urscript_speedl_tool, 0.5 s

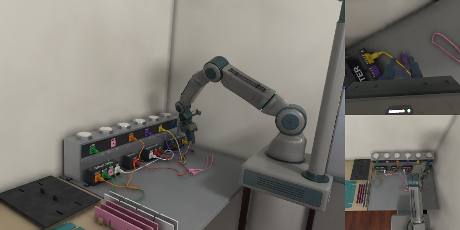R 148 500 1592, 30 93 21, 56 0 -83, 30. Camera 573, 2 22 98, 100 -8 0

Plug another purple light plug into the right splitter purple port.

speedl(in_tool([0.028, 0.005, 0.091, 0.04, -0.30, -0.11]), a=5)
rq_move(202)
